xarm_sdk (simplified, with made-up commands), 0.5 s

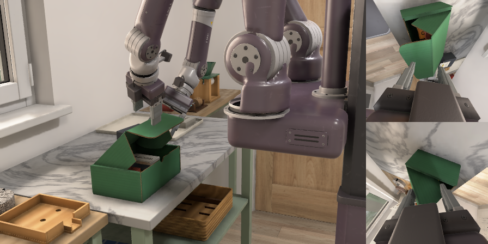R 449 -109 137, 26 59 -76, -83 -26 -49, 66. L 398 52 227, 27 -47 -84, 88 -23 41, 60. Base. Camera -186 1024 503, 43 -87 -26, -90 -44 -2
right.set_servo_cartesian([449.2, -108.9, 136.9, -147.4, 24.8, -57.4])
right.set_gripper_position(598)
left.set_servo_cartesian([398.4, 51.5, 227.0, 153.9, 20.4, 65.6])
left.set_gripper_position(546)
base.move(0.0, 0.0, 0.0)

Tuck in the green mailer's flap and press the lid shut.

right.set_servo_cartesian([450.7, -111.0, 138.1, -147.9, 24.7, -57.6])
right.set_gripper_position(327)
left.set_servo_cartesian([399.7, 3.5, 199.8, 154.7, 20.0, 67.2])
